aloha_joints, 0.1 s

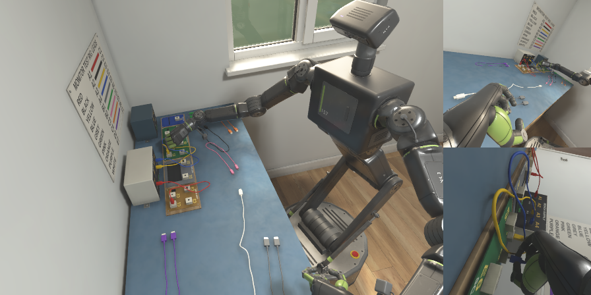R joints 29 36 0 50 97 -33 -141, 652 -523 46, 78 -45 -44, 55 83 11, 1, tips 16 35 107, 18 57 110, 7 45 63, -10 44 56, -22 41 51. L joints 49 59 -51 52 139 -92 -32, 441 364 136, -49 -71 -50, -82 57 0, 16, tips 17 -25 106, 17 -68 108, 6 -44 74, -10 -40 66, -22 -39 60. Torso joints 427. Base. Camera 787 587 898, -28 -71 -65, -90 43 -9
[0.855, 1.038, -0.894, 0.907, 2.426, -1.604, -0.553, 0.16, 0.017, -0.025, 0.106, 0.017, -0.068, 0.108, 0.006, -0.044, 0.074, -0.010, -0.040, 0.066, -0.022, -0.039, 0.060, 0.514, 0.634, 0.001, 0.869, 1.701, -0.568, -2.454, 0.01, 0.016, 0.035, 0.107, 0.018, 0.057, 0.110, 0.007, 0.045, 0.063, -0.010, 0.044, 0.056, -0.022, 0.041, 0.051, 0.427, 0.000, 0.000, 0.000]

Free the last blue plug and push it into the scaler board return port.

[0.857, 1.036, -0.895, 0.906, 2.425, -1.604, -0.551, 0.17, 0.017, -0.025, 0.107, 0.017, -0.069, 0.107, 0.006, -0.044, 0.074, -0.010, -0.040, 0.066, -0.021, -0.039, 0.059, 0.518, 0.615, 0.019, 0.832, 1.720, -0.577, -2.508, 0.00, 0.021, 0.059, 0.090, 0.024, 0.033, 0.091, 0.007, 0.045, 0.063, -0.011, 0.043, 0.055, -0.022, 0.041, 0.051, 0.427, 0.000, 0.000, 0.000]
